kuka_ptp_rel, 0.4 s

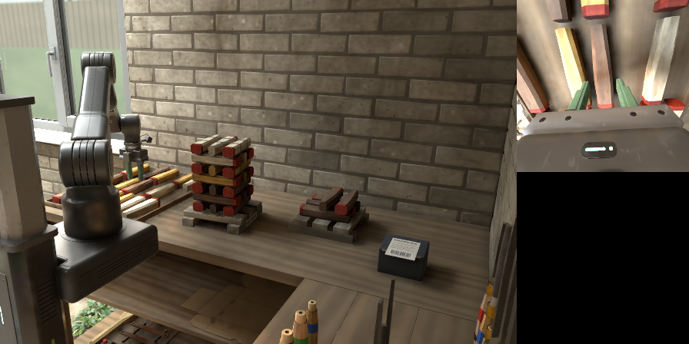R joints -40 67 55 0 58 39, 607 375 72, 0 0 -100, 3 -100 0, 47. Torso joints 517. Base. Camera -689 -893 625, 84 45 -29, 48 -88 1

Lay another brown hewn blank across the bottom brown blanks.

PTP_REL {A1 0.00, A2 0.82, A3 -0.03, A4 0.00, A5 -0.78, A6 0.01}
